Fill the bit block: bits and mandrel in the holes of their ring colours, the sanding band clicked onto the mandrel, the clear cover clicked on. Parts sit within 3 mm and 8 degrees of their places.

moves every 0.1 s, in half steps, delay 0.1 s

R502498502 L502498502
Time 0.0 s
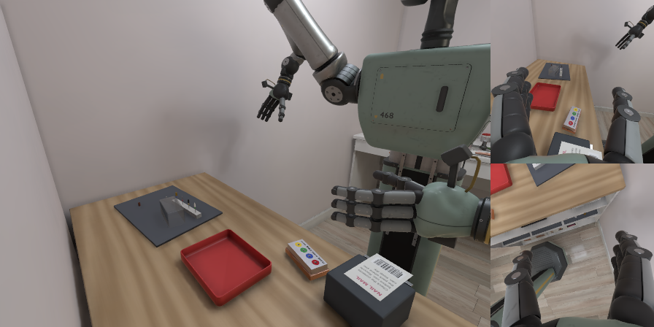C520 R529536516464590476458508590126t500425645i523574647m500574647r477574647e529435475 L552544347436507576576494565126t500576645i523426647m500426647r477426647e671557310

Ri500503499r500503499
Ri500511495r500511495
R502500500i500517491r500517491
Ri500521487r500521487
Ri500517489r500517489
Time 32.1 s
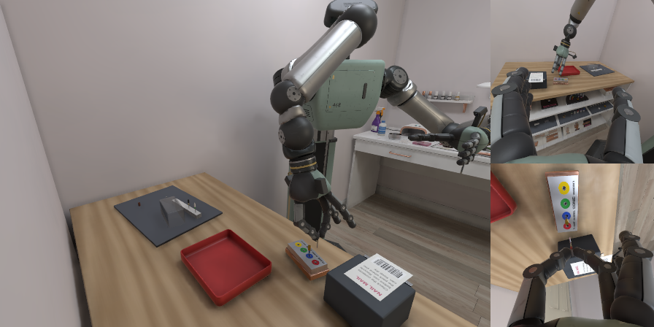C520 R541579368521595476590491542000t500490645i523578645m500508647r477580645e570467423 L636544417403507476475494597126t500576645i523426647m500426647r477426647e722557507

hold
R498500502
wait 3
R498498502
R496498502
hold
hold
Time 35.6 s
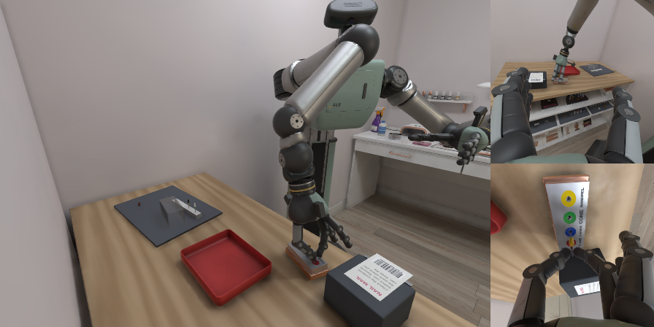C520 R540593367519595477590492542003t500489645i523578645m500509647r477580645e571478419 L636544417403507476475494597126t500576645i523426647m500426647r477426647e722557507

Rt500499500
Rt500497500m500503500
Rt500496500m500504500
Ri500503499r500503499
Ri500514492r500512493
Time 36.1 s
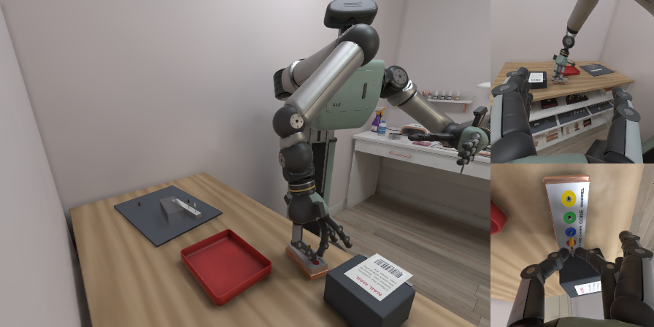C520 R540593367519595477590492542009t500486645i523578645m500513647r477580645e571478419 L636544417403507476475494597126t500576645i523426647m500426647r477426647e722557507

Ri500517490r500512493
Ri500517489r500515489
Ri500512491r500511492
R500488502i500508494r500507494
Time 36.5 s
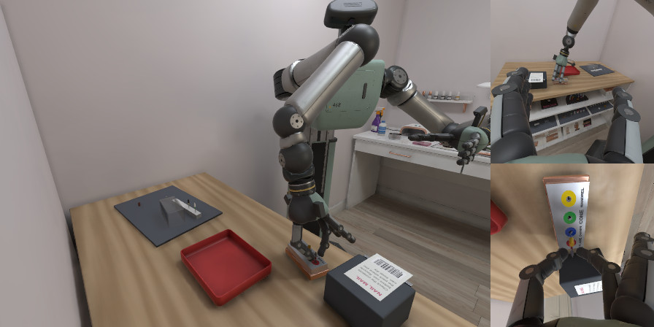C520 R540593367519595477590492542012t500484645i523596635m500514647r477595636e571478419 L636544417403507476475494597126t500576645i523426647m500426647r477426647e722557507

R498476502r500507494
R494462505500502500500i500503497
R487452511500506500500i500502498
R467454529498512500500
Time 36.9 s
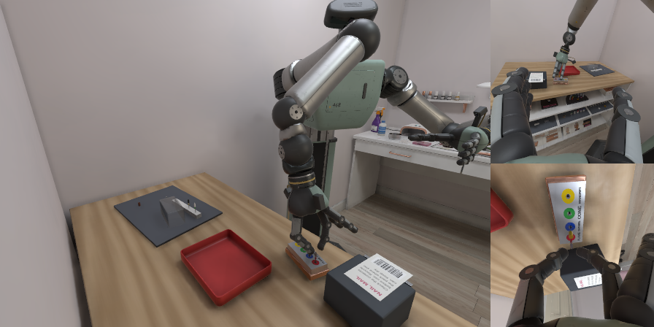C520 R540587368519595477591492541012t500484645i523601630m500514647r477602630e572475420 L636544417403507476475494597126t500576645i523426647m500426647r477426647e722557507

R442464547498516500500
R427474559500520500500
R421482563500522500500
R418488566500522500500
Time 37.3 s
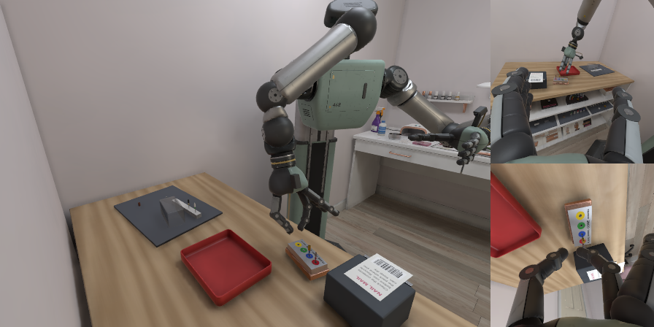C520 R527580378515595474595493529012t500484645i523602629m500514647r477602629e569469422 L636544417403507476475494597126t500576645i523426647m500426647r477426647e722557507

R417490564500520502500
R417492564500520502500e447486495
R418492566498522500500e441488493
R418494568498522500500e437492494
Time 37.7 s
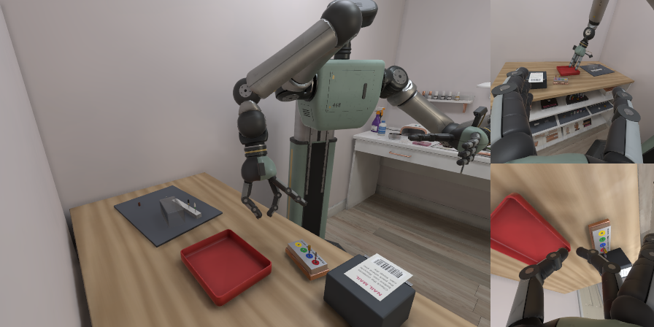C520 R509578392510595471599493513012t500484645i523602629m500514647r477602629e559465421 L636544417403507476475494597126t500576645i523426647m500426647r477426647e722557507

R420496566500522500500
R418498566500522502500
R418500566500522502500
R420502566500522500500
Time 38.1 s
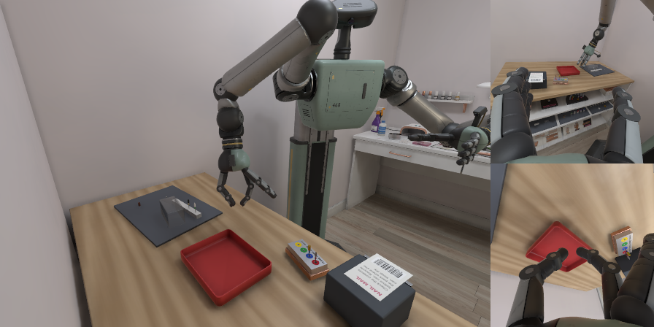C520 R491577406505595469600494497012t500484645i523602629m500514647r477602629e544464420 L636544417403507476475494597126t500576645i523426647m500426647r477426647e722557507

R418502566498522500500
R420504566498522502500
R420506566500522502500
R420508566500522500500
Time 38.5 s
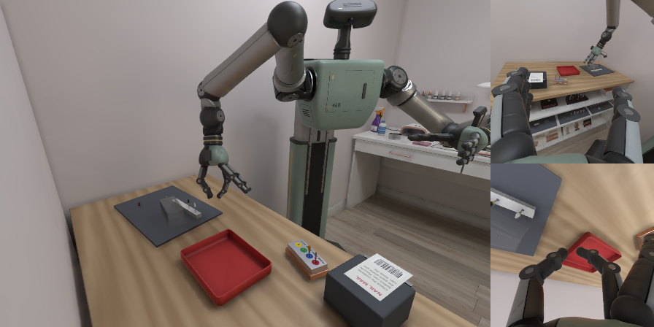C520 R473578420500595468598494480012t500484645i523602629m500514647r477602629e527465421 L636544417403507476475494597126t500576645i523426647m500426647r477426647e722557507

R420510566498522500500
R421512563498520502500
R429514559500518502500
R446520547500516502500
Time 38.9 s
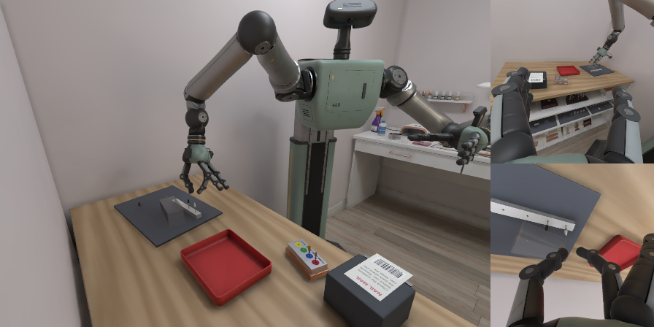C520 R456581434495594467594494466012t500484645i523602629m500514647r477602629e509469425 L636544417403507476475494597126t500576645i523426647m500426647r477426647e722557507

R461526534498514502500
R482526518
R495522507500502500500
R500514502
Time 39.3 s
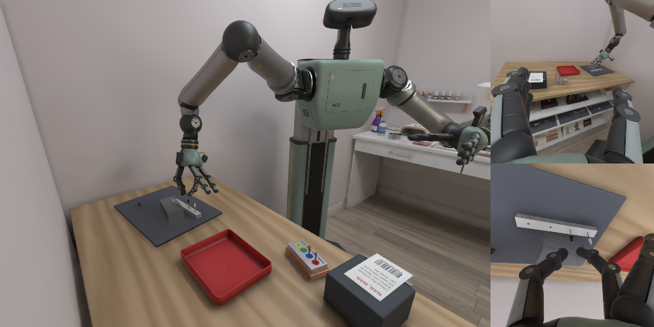C520 R448587439492594467591494459012t500484645i523602629m500514647r477602629e498473429 L636544417403507476475494597126t500576645i523426647m500426647r477426647e722557506

R502506502
hold
hold
hold
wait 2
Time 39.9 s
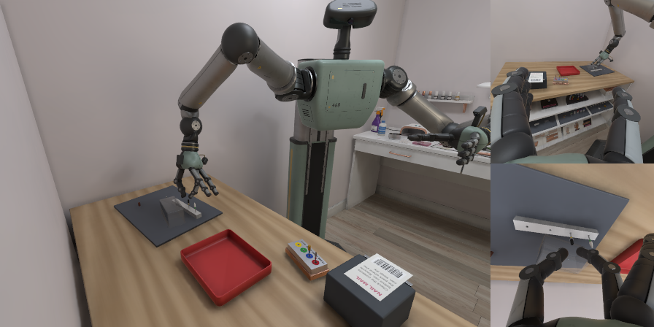C520 R448589439492594468591494459012t500484645i523602629m500514647r477602629e498475429 L636544417403507476475494597126t500576645i523426647m500426647r477426647e722557506

R502498502
hold
R502498502
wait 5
R502502502
R504510504
R502516504
R500520502
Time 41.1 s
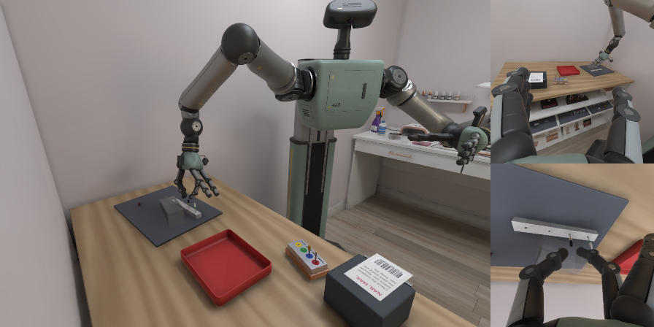C520 R449590439492594468591494459012t500484645i523602629m500514647r477602629e497475429 L636544417403507476475494597126t500576645i523426647m500426647r477426647e722557506

R500516502
R502512502
R502506504
hold
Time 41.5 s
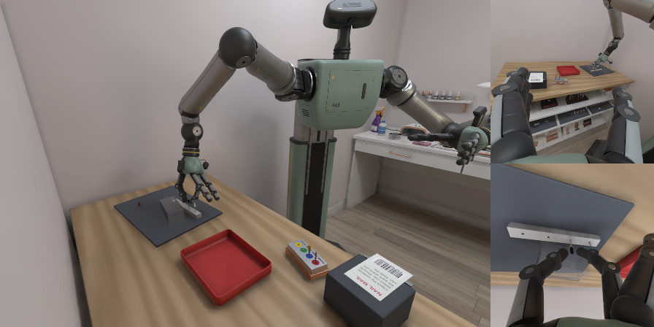C520 R449594439492594468591494459012t500484645i523602629m500514647r477602629e496477429 L636544417403507476475494597126t500576645i523426647m500426647r477426647e722557506

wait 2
Rt500504500m500495500
Rt500505500m500494500
Rt500505500m500494500
Rt500505500m500493499
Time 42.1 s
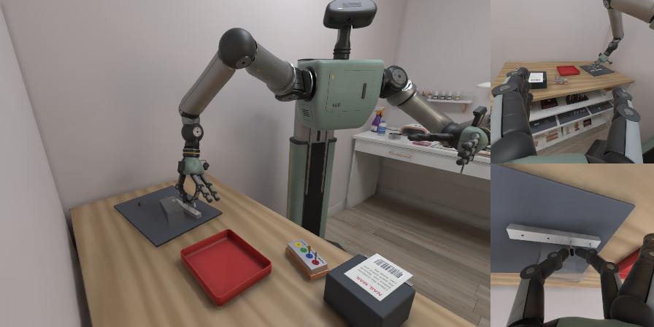C520 R449594439492594468591494459007t500487645i523602629m500511647r477602629e496478429 L636544417403507476475494597126t500576645i523426647m500426647r477426647e722557506

Rt500501500m500497499
R500500502t500504498i500499501m500493497r500499501
Rt500507496i500494505m500489494r500495504
Rt500507497r500492506
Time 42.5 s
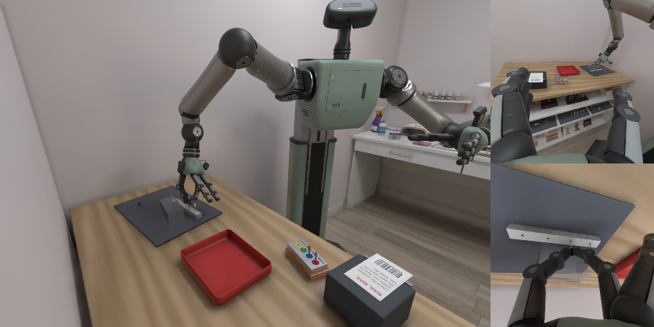C520 R449594439492594468591494459002t500488645i523602629m500508647r477602629e496478429 L636544417403507476475494597126t500576645i523426647m500426647r477426647e722557506

Rt500507497i500494505m500489495
Ri500494505r500494505
Ri500493505r500493504
hold
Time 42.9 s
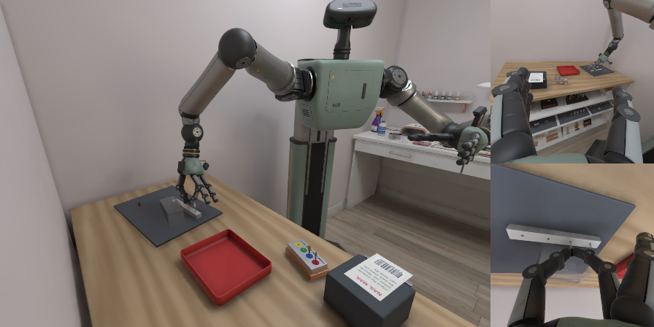C520 R449594439492594468591494459001t500489645i523596635m500508646r477595636e496478429 L636544417403507476475494597126t500576645i523426647m500426647r477426647e722557506

Ri500494504r500493504
R500494502i500494504r500493504
R500490502
R502484502r500493504
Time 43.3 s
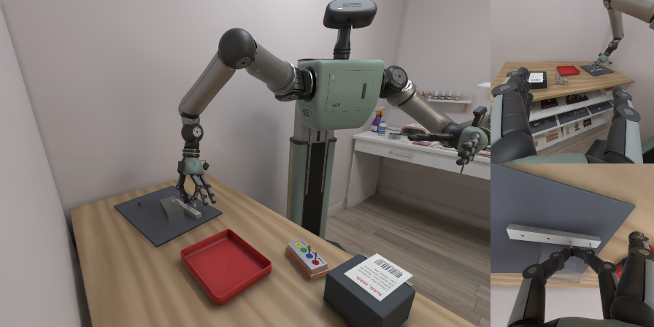C520 R449594439492594468591494459001t500489645i523588640m500508647r477586641e496478429 L636544417403507476475494597126t500576645i523426647m500426647r477426647e722557506

R502474502r500494503
R500466502
R500464502
R500468502
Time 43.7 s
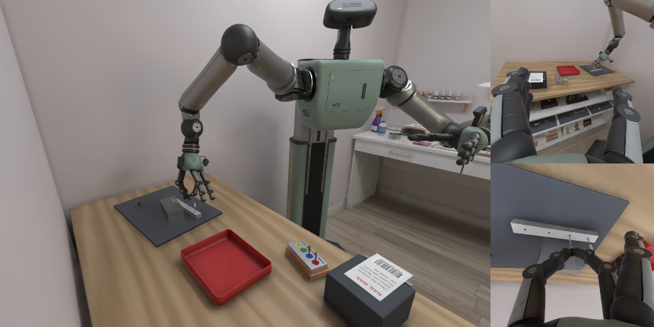C520 R449589439492594468591494459001t500489645i523585643m500508647r477579645e498475429 L636544417403507476475494597126t500576645i523426647m500426647r477426647e722557506

R500472502
R502482502
R502490502
hold
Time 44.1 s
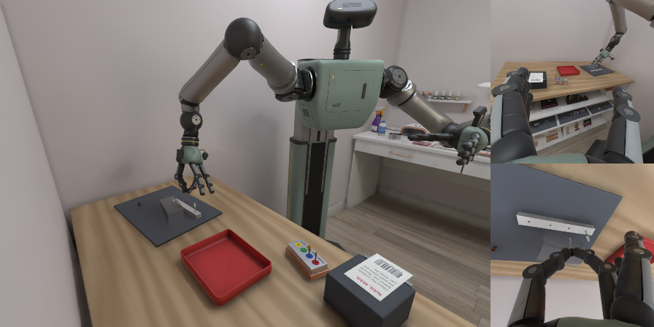C520 R449584439492594468591494458001t500489645i523585643m500508647r477578645e500472429 L636544417403507476475494597126t500576645i523426647m500426647r477426647e722557506

hold
hold
R504486500
R512472495500498500500
R530470481500492500500
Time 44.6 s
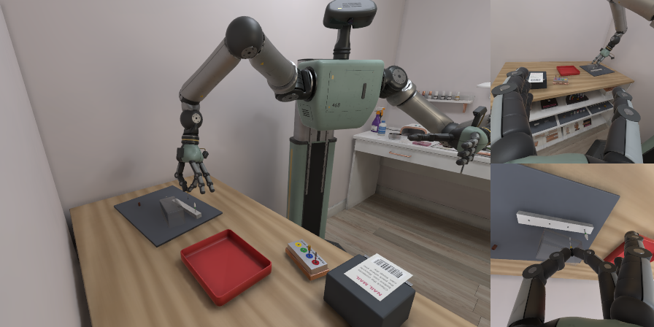C520 R450582439492594468591494459001t500489645i523585643m500508647r477578645e501471428 L636544417403507476475494597126t500576645i523426647m500426647r477426647e722557506

R549476469502486500500
R568478458502484500500
R580480451500482500500
R584482448500480500500e585476482
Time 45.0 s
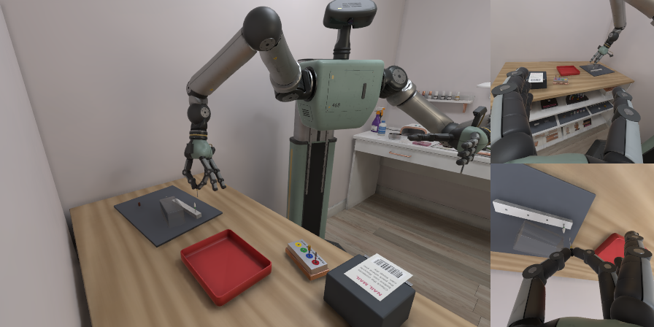C520 R461577431495595468595494468001t500489645i523585643m500508647r477578645e512467425 L636544417403507476475494597126t500576645i523426647m500426647r477426647e722557506

R586484448502480500500
R584486448502480498500
R582488448502480498500
R584490448500480498500
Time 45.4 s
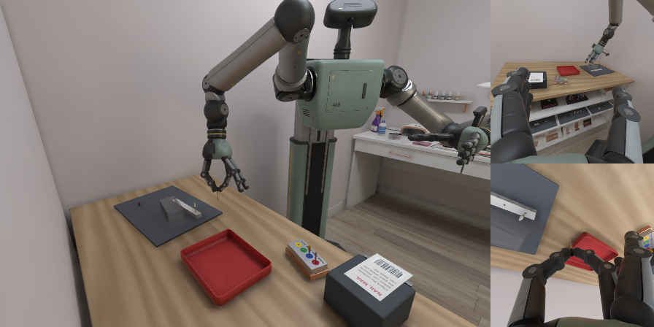C520 R480574419500595468598494482001t500489645i523585643m500508647r477578645e531463421 L636544417403507476475494597126t500576645i523426647m500426647r477426647e722557507

R586492448500480498500
R584494448502480500500
R583494446502480500500
R583496446500480500500
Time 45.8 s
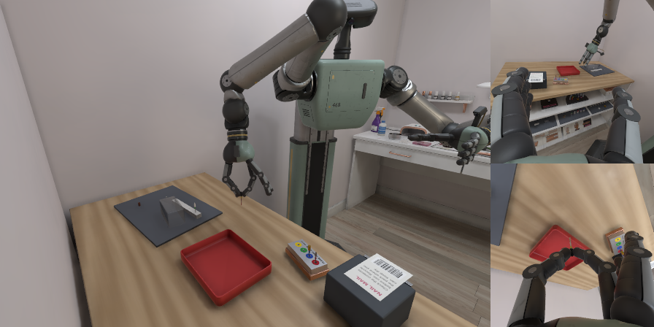C520 R499572407504595470600494497001t500489645i523585643m500508647r477578645e550462421 L636544417403507476475494597126t500576645i523426647m500426647r477426647e722557507

R583498446500480498500
R582502448502480498500
R582502448502480498500
R580504449500480498500
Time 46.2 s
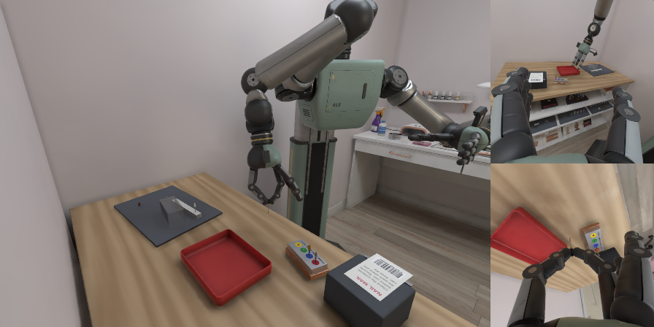C520 R517572396509596472599494512001t500489645i523585643m500508647r477578645e567463424 L636544417403507476475494597126t500576645i523426647m500426647r477426647e722557507

R574508453500482500500m500490496
R561514462500486500500
R544518472500488498500e518512502
R523520486e504512496
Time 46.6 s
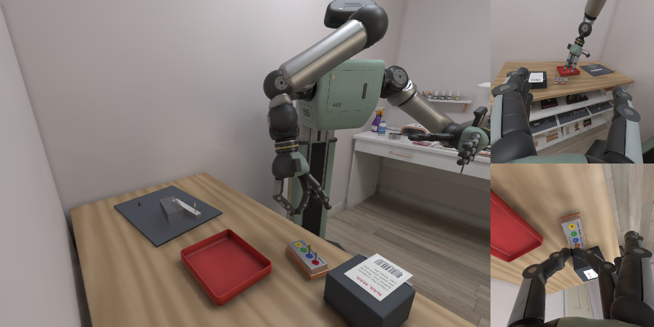C520 R532575386512596474597494524001t500489645i523585643m500508647r477578645e579466427 L636544417403507476475494597126t500576645i523426647m500426647r477426647e722557507

R506522497e499514492
R498514500
R496506502
hold
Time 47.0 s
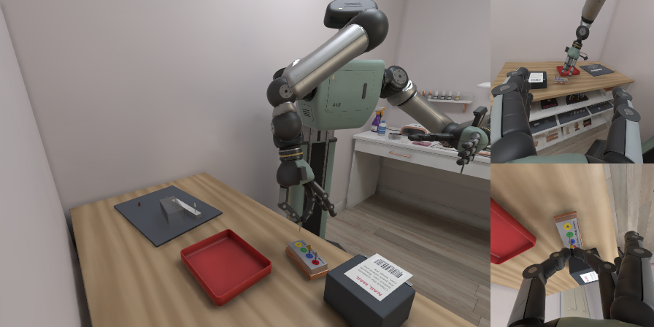C520 R534579384514596474596493526001t500489645i523585643m500508647r477578645e579469426 L636544417403507476475494597126t500576645i523426647m500426647r477426647e722557507

R498500502
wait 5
R496500502
hold
hold
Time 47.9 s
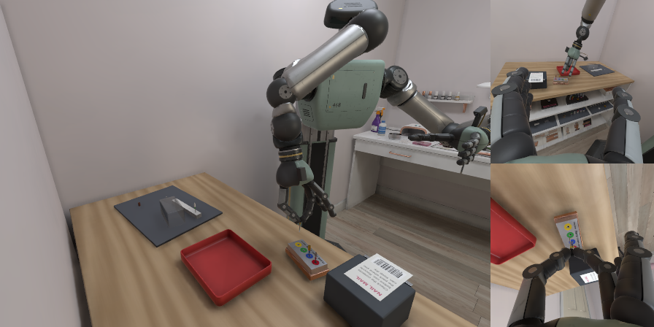C520 R534579384514596474596493526001t500489645i523585643m500508647r477578645e578469426 L636544417403507476475494597126t500576645i523426647m500426647r477426647e722557507

hold
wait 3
R498510500500500498500
R498524500498500496500
R496532502
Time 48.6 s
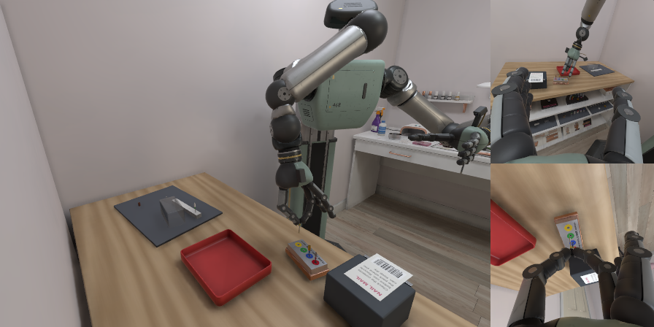C520 R534581384515595474596492526001t500489645i523585643m500508647r477578645e578470426 L636544417403507476475494597126t500576645i523426647m500426647r477426647e722557507

R496532502
R500524502
R500520502
R498514502
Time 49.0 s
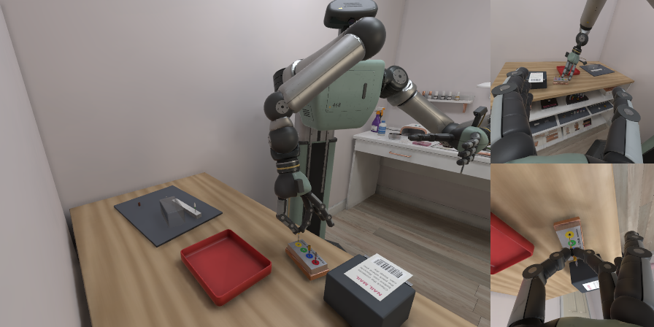C520 R534587384515595474596492526001t500489645i523585643m500508647r477578645e576474423 L636544417403507476475494597126t500576645i523426647m500426647r477426647e722557507

R498514502
R498512502
R498512502
R498510502
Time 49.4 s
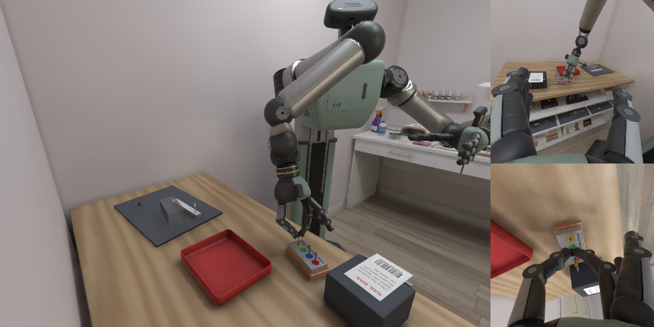C520 R534590384515595474596492526001t500489645i523585643m500508647r477578645e576476422 L636544417403507476475494597126t500576645i523426647m500426647r477426647e722557507

R498506502
hold
R500502502
hold
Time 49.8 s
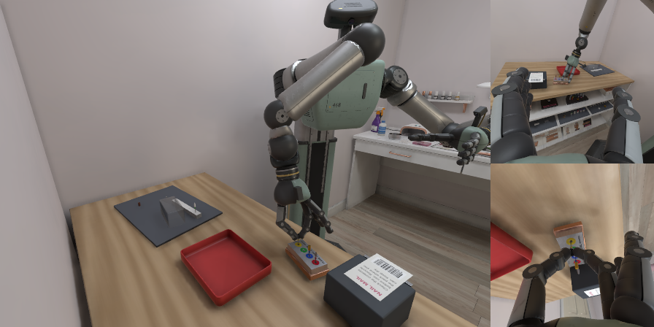C520 R533592384515595473596492526001t500489645i523585643m500508647r477578645e575477421 L636544417403507476475494597126t500576645i523426647m500426647r477426647e722557507

hold
R498498500
hold
Rt500505498m500493497
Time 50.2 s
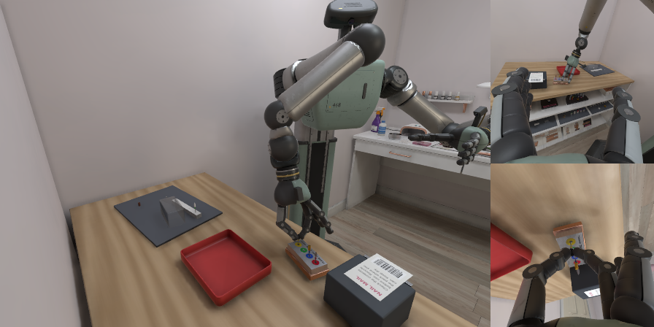C520 R534592384515595473596492527001t500489645i523585643m500508647r477578645e575478421 L636544417403507476475494597126t500576645i523426647m500426647r477426647e722557507

Rt500502499m500497499
Rt500499500m500501500
hold
Rt500499500m500501500
Rt500499500
